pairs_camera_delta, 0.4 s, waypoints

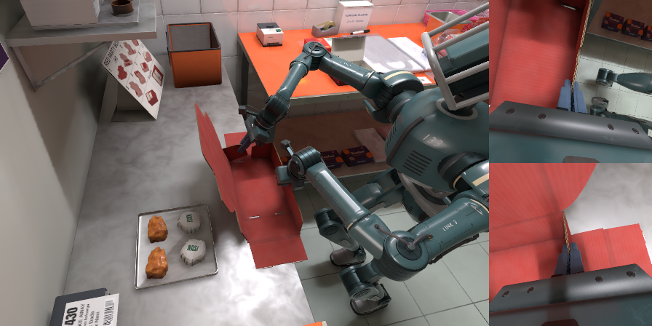R -13 -52 1067, -57 65 50, -21 -71 68, 3. L 140 65 965, -10 34 93, 98 -13 16, 3. Base. Camera 1588, 3 -70 -71

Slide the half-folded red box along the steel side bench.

R: position x=+6 y=+43 z=-37 rotation rx=+0.0 ry=-0.2 rz=-1.9 grip=+1 | L: position x=+2 y=+39 z=-36 rotation rx=-0.5 ry=-0.4 rz=-0.4 grip=-3
